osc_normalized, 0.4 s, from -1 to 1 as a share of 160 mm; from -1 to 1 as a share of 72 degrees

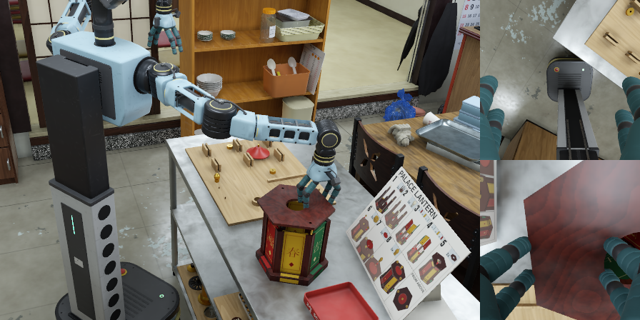R 156 -763 235, 0 0 -100, -82 57 0, 64, tips 19 -33 130, 19 48 132, -19 48 131, -19 -33 131. L 441 92 442, 0 0 -100, 0 -100 0, 112, tips 19 66 131, 19 -66 131, -19 -66 131, -19 66 131. Base. Camera -1047 -1258 1126, 72 47 -52, 57 -82 5

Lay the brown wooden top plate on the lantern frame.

[0.023, -0.005, -0.042, 0.000, 0.000, 0.000, 0.11, 0.000, 0.000, 0.000, 0.000, 0.000, 0.000, 0.000, 0.000, 0.000, 0.000, 0.000, 0.000, -0.003, 0.000, 0.001, 0.000, 0.000, 0.000, -1.00, 0.000, 0.000, 0.000, 0.000, 0.000, 0.000, 0.000, 0.000, 0.000, 0.000, 0.000, 0.000, 0.000, 0.000, 0.000]
